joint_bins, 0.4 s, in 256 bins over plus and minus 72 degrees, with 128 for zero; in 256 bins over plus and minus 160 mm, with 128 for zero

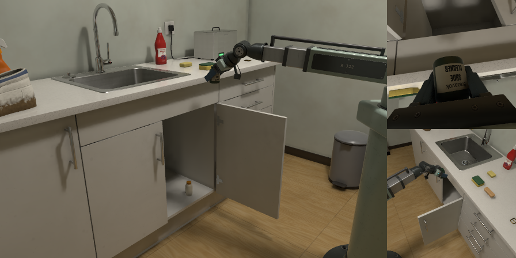R joints 31 95 67 74 -9 -46 12, 727 -432 751, 59 -48 -64, 63 77 0, 54. Camera 859 1131 1051, -2 -94 -34, -100 3 -2

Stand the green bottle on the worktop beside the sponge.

138 138 154 154 143 119 108 109
